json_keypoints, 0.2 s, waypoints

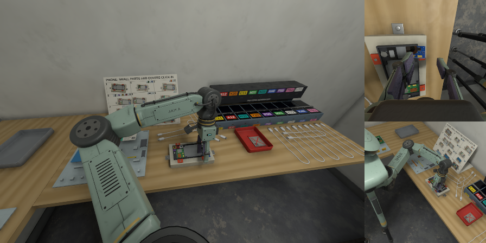R 575 -152 67, -22 2 -98, -98 0 22, 50. Base. Camera 241 -12 518, 78 -11 -62, -14 -99 0
{"arm": {"points": [601.1, -154.3, 183.7, 609.3, -152.0, 59.0, 540.7, -152.1, 74.3]}, "base": [0.0, 0.0, 0.000]}

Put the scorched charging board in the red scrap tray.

{"arm": {"points": [601.7, -157.0, 185.4, 615.6, -156.8, 61.1, 546.4, -156.6, 73.3]}, "base": [0.0, -0.1, 0.000]}
